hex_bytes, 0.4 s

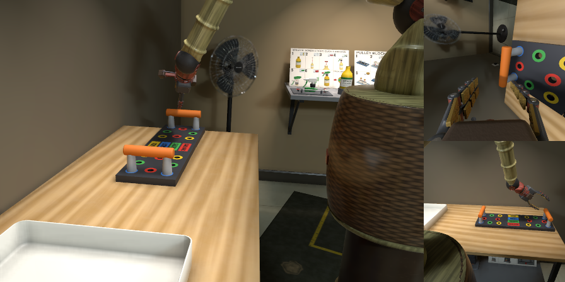R -121 269 1421, -16 57 81, 0 82 -58, 80. Base. Camera 444, 1 31 95, 100 -3 0

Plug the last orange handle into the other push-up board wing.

7AF6726BC5A16468E4640800800800
